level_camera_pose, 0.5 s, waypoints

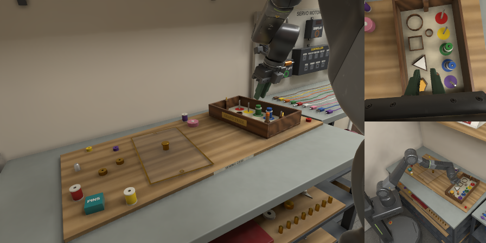R 280 239 789, -18 93 32, 87 0 49, 20. Base. Camera 381, -3 38 93, 100 9 0
R570560447482593532587500549020 B500500500

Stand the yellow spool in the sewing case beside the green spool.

R571560447481593532587501549020 B546406647
